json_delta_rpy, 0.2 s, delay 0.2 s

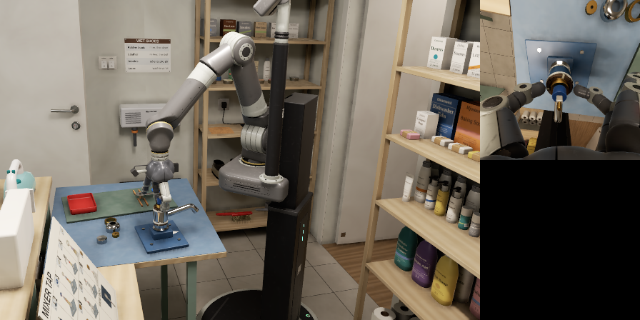R 266 399 132, -1 0 -100, 74 -67 0, 50, tips 0 -38 163, 30 120 161, 0 35 163, -30 123 158. Base. Camera -563 1661 834, 37 -87 -33, -91 -40 5

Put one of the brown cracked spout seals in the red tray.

{"arm": {"position": {"x": -0.1, "y": 0.3, "z": -1.1}, "grip": 0.29, "thumb": {"thumb_x": 0.0, "thumb_y": 0.8, "thumb_z": 0.9}, "index": {"index_x": 0.0, "index_y": -1.5, "index_z": 1.3}, "middle": {"middle_x": 0.0, "middle_y": -3.1, "middle_z": -0.7}, "ring": {"ring_x": 0.0, "ring_y": -2.8, "ring_z": 1.7}}}
